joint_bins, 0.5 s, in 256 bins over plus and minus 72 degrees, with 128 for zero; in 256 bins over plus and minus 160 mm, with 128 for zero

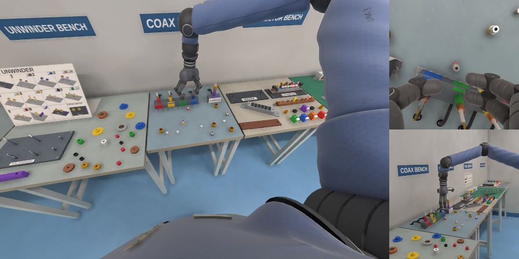R joints 115 28 -117 100 -69 22 52, 785 -101 95, -3 7 -100, -33 94 8, 32, tips 0 -28 158, 15 26 160, -15 26 160. Torso joints 556. Base. Camera 133 -18 567, 63 -11 -77, -18 -98 0

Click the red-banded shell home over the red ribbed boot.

121 128 129 130 130 120 142 54 128 128 128 128 128 128 128 128 128 128 128 128 128
